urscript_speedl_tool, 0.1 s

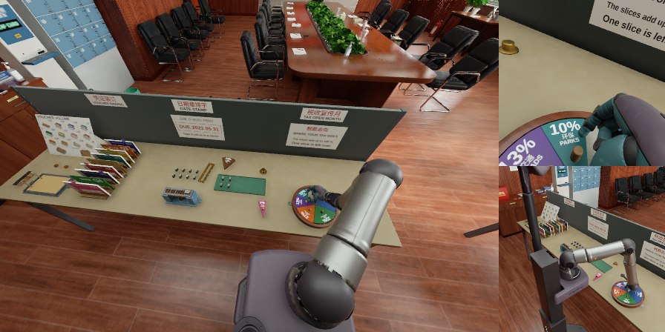R 363 906 495, -39 91 10, 2 -10 99, 24, tips 15 20 124, 15 74 126, 6 43 72, -10 42 62, -22 40 56. Base. Head 8 51. Camera 1756, 0 78 63, 100 0 0

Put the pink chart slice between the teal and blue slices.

speedl(in_tool([0.015, 0.005, -0.037, 0.00, 0.00, 0.00]), a=5)
rq_move(190)
set_thumb([0.000, 0.000, 0.000])
set_index([0.000, 0.000, 0.000])
set_middle([0.000, 0.000, 0.000])
set_ring([0.000, 0.001, 0.011])
set_little([-0.003, -0.003, 0.012])
set_base([0.000, 0.000, 0.00])
set_head([0.00, 0.00])
